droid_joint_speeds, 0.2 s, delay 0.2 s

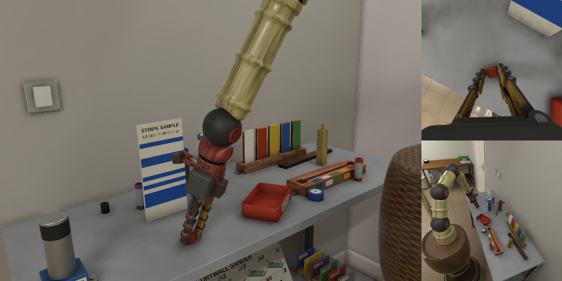R joints -51 28 35 90 -44 14 -110, 470 465 30, 32 13 -94, 39 -92 1, 31. Torso joints 296. Camera -116 905 442, 72 -64 -25, -67 -74 -4

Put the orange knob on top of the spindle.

[-0.01, -0.03, -0.02, 0.04, 0.02, 0.01, -0.02, 0.81, 0.000]
